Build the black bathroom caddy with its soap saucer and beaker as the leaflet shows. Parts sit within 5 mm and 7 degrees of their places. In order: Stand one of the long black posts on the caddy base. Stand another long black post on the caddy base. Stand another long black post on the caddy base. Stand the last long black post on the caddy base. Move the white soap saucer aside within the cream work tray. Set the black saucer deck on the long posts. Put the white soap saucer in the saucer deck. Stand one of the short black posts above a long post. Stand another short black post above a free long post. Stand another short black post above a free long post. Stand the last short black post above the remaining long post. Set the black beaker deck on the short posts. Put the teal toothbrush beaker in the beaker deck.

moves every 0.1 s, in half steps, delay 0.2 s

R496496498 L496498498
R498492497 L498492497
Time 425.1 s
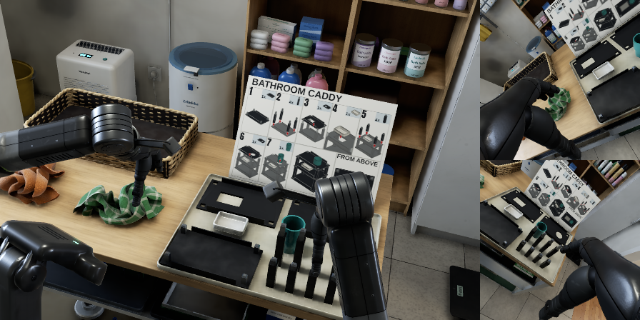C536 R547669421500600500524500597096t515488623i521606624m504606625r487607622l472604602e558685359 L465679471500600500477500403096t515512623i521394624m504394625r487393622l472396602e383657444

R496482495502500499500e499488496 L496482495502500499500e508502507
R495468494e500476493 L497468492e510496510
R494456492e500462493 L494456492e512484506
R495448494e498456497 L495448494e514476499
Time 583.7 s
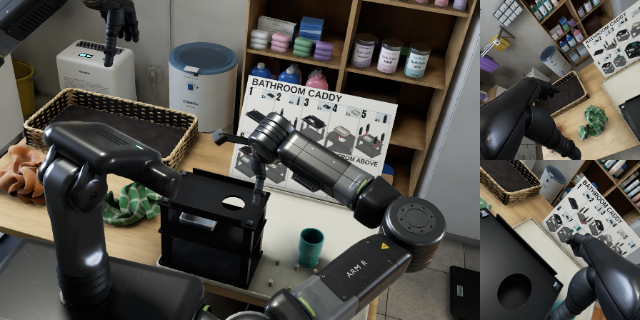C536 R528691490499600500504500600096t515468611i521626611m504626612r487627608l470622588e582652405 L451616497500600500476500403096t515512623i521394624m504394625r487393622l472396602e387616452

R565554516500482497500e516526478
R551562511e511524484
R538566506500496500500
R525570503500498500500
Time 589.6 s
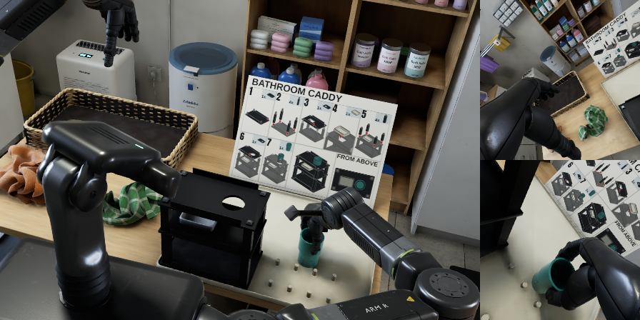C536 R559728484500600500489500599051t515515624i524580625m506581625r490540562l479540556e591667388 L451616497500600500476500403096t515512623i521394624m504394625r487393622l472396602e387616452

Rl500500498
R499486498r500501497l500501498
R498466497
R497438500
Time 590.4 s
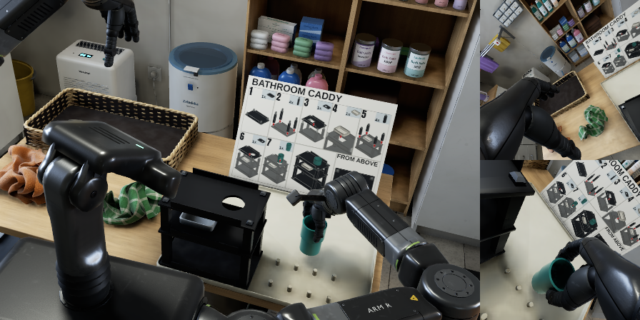C536 R559712484500600500489500599050t515515624i524580625m506581625r490542556l478541551e592662387 L451616497500600500476500403096t515512623i521394624m504394625r487393622l472396602e387616452

R493390498
R485390497
R468394494
R447408493500504500500e484456525
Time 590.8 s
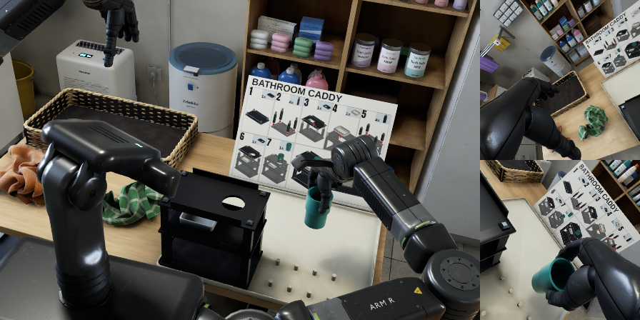C536 R558690484500600500489500599050t515515624i524580625m506581625r490543556l478542551e591655388 L451616497500600500476500403096t515512623i521394624m504394625r487393622l472396602e386616452

R424424490500512500500
R407444488500516500500
R397464488500518500500
R393480486500518500500
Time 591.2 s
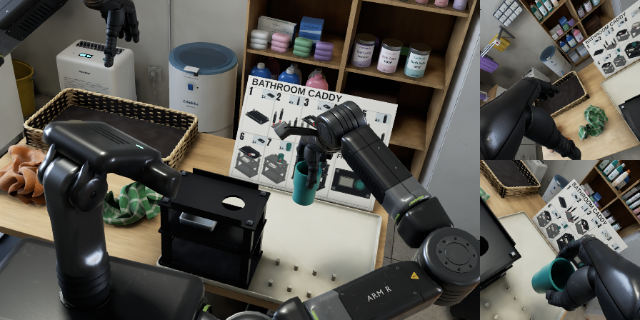C536 R544675482500600500495500600050t515515624i524580625m506581625r490543556l478542551e587647394 L451616497500600500476500403096t515512623i521394624m504394625r487393622l472396602e387616452

R389488487500518500500
R391490486500518500500e454462555
R395492485500518500500e447460556
R412502487500514500500
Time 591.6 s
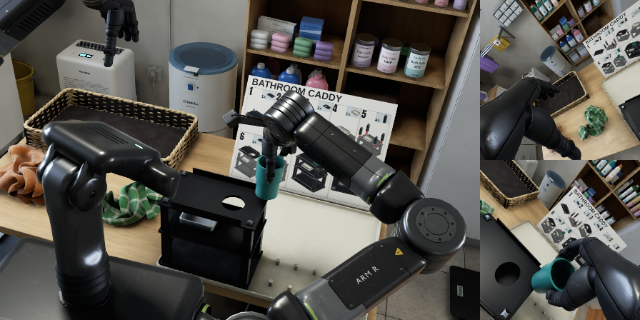C536 R526672480500600500507500600050t515515624i524580625m506581625r490543556l478542551e582642401 L451616497500600500476500403096t515512623i521394624m504394625r487393622l472396602e387616452

R445520492500508500500
R475524497
R495516496
hold
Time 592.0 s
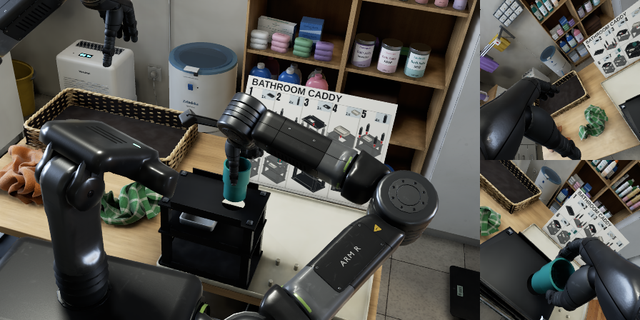C536 R510675478500600500515500599050t515515624i524580625m506581625r490543556l478542551e573638411 L450616497500600500476500403096t515512623i521394624m504394625r487393622l472396602e387616452

hold
hold
hold
R499502498500502500500
R500506497
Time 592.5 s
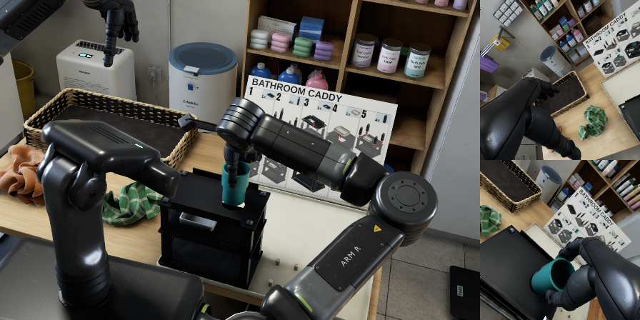C536 R510676478500600500515500599050t515515624i524580625m506581625r490543556l478542551e573638411 L451616497500600500476500403096t515512623i521394624m504394625r487393622l472396602e387616452

R500510497499500498500
R500508497
R500510497
R499510496
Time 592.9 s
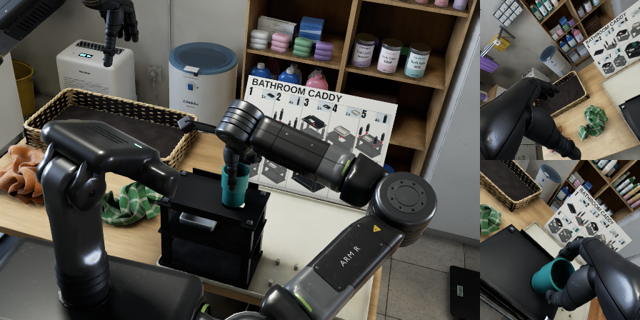C536 R510677478500600500516500599050t515515624i524580625m506581625r490543556l478542551e573639412 L451616497500600500476500403096t515512623i521394624m504394625r487393622l472396602e387616452

R499510498
R499508498
R499508498
R499508496
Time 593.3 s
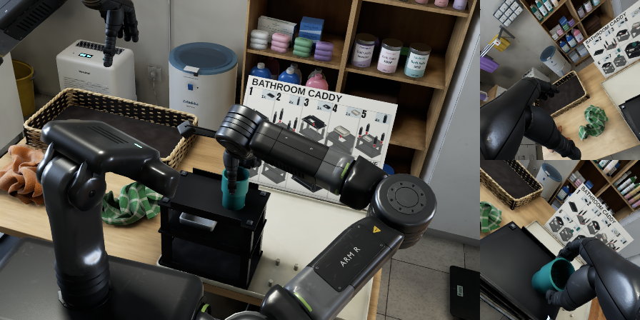C536 R510680478501600500515500599050t515515624i524580625m506581625r490543556l478542551e574640412 L451616497500600500476500403096t515512623i521394624m504394625r487393622l472396602e387616452

R499510496
R499510498
R499510498
R499510498
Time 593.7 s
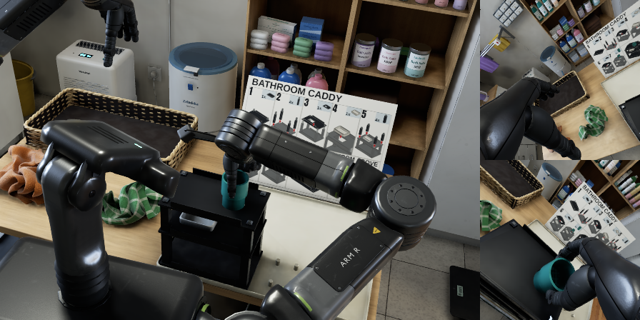C536 R510682478501600500515500599050t515515624i524580625m506581625r490543556l478542551e574641412 L451616497500600500476500403096t515512623i521394624m504394625r487393622l472396602e387616452

R500510497
R500508497
R499508498
R499510498
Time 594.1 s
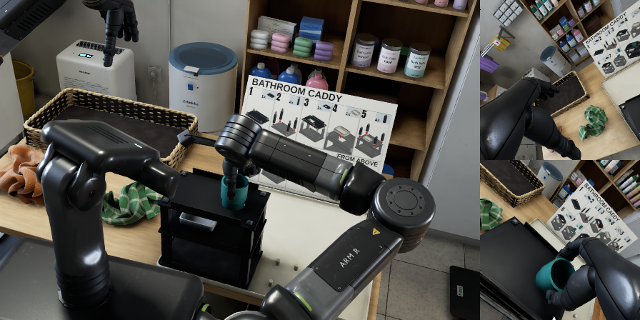C536 R510685478501600500515500599050t515515624i524580625m506581625r490543556l478542551e574643412 L451616497500600500476500403096t515512623i521394624m504394625r487393622l472396602e387616452

R499510498
R500510497
R500508497e503500498
R499508498e498500501
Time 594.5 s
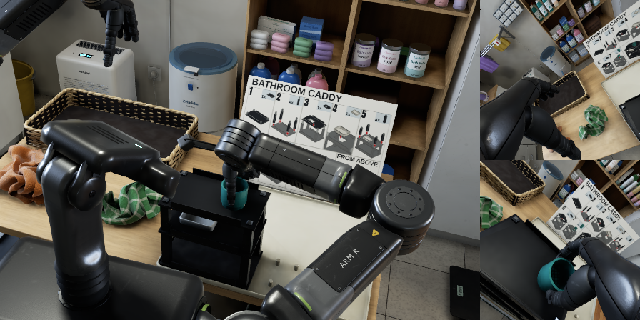C536 R510688478501600500515500599050t515515624i524580625m506581625r490543556l478542551e574644413 L451616497500600500476500403096t515512623i521394624m504394625r487393622l472396602e387616452

R499508498
R498508497
hold
R500502497
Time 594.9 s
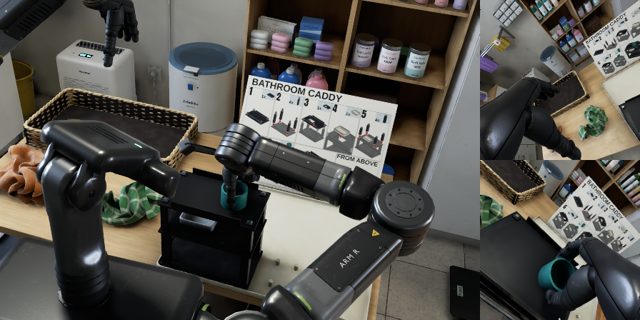C536 R510690478501600500515500599050t515515624i524580625m506580625r490543556l478542551e575644412 L451616497500600500476500403096t515512623i521394624m504394625r487393622l472396602e387616452

R500502497500500500500
hold
Rt501513499i499494500m500492499
Rt500504500i500498500m500497500
R500500497t500499500i500501500m500501500
R500498497t500499500i500501500m500501500
Rt500499500i500502500m500502500
R499496498t500498500i500502500m500502500
R499492498t500493500i500506500m500506500r500499501l500499501
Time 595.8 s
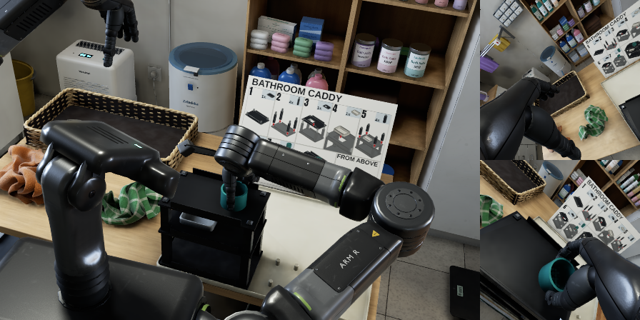C536 R510690478501600500515500599054t515513624i524582625m506582625r490543556l478542551e575644412 L451616497500600500476500403096t515512623i521394624m504394625r487393622l472396602e387616452

R499472498t500489500i500510500m500510500r500499502
R501452494m500508500r500498506l501498505
R500434480m500504500r500499504l501499504
R501428459r500499507e504460476
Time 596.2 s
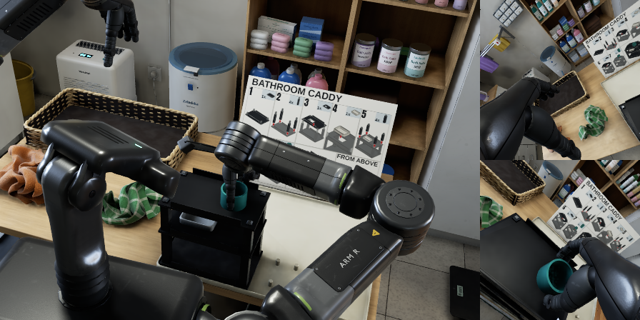C536 R510685478501600500515500599073t515503624i524591625m506592625r490542558l478540553e574642412 L451616497500600500476500403096t515512623i521394624m504394625r487393622l472396602e387616452

R501440429l500500502
R502460408r500499503
R503474396r500500502l500500502
R503476396
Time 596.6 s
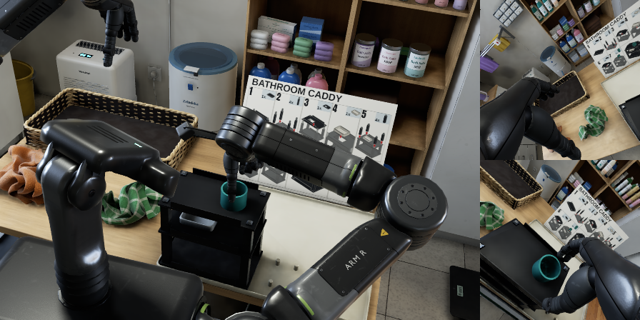C536 R510674465501600500515500599076t515501624i524592625m506592625r490540565l478540557e577636405 L451616497500600500476500403096t515512623i521394624m504394625r487393622l472396602e386616452

R503476399r500500501l501500502e521480451
R502478405
R500482422
R500488444
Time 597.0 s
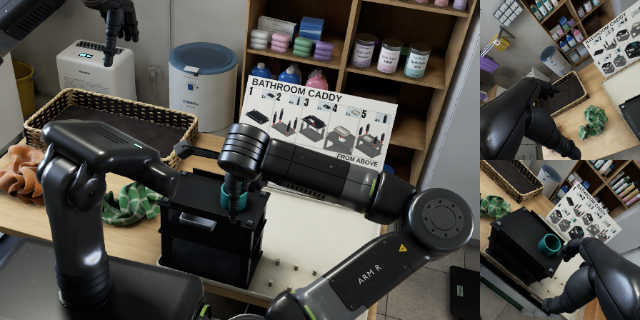C536 R511669445501600501515499599076t515501624i524592625m506592625r490540566l479539559e582633396 L451616497500600500476500403096t515512623i521394624m504394625r487393622l472396602e387616452

R500494470
hold
hold
hold
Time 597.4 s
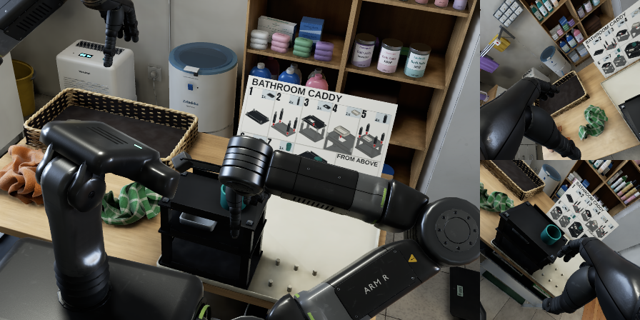C536 R511668438501600500515500599076t515501624i524592625m506592625r490540566l479539559e583632392 L451616497500600500476500403096t515512623i521394624m504394625r487393622l472396602e387616452

hold
hold
hold
hold
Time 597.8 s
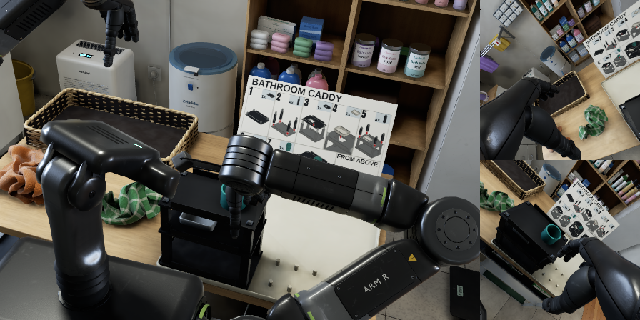C536 R511668438501600500515500599076t515501624i524592625m506592625r490540566l479539559e583632392 L451616497500600500476500403096t515512623i521394624m504394625r487393622l472396602e387616452

hold
hold
hold
hold
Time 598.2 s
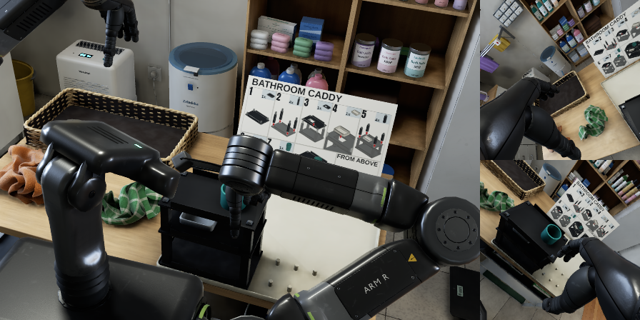C536 R511668438501600500515500599076t515501624i524592625m506592625r490540566l479539559e583632392 L451616497500600500476500403096t515512623i521394624m504394625r487393622l472396602e387616452

hold
hold
hold
hold
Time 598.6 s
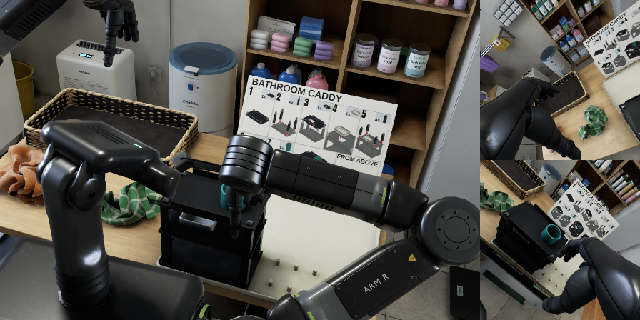C536 R511668438501600500515500599076t515501624i524592625m506592625r490540566l479539559e583632392 L451616497500600500476500403096t515512623i521394624m504394625r487393622l472396602e387616452

done
